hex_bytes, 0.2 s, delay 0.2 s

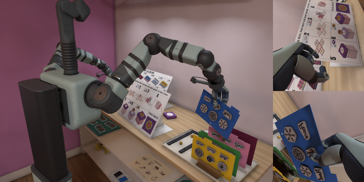R 373 365 827, 5 100 -7, 76 1 64, 2, tips 16 31 104, 17 47 106, 4 45 105, -10 43 101. L -145 478 1419, 14 98 10, -95 11 30, 15, tips 14 -20 90, 14 -59 91, 5 -36 62, -9 -33 56. Base. Camera 690, 0 34 94, 100 0 0

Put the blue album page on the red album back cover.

9476CF71A7FF89F7D7FFF800800800800800800800800800800800800800800800800800800D26800800800800800800800800800800800800800800800
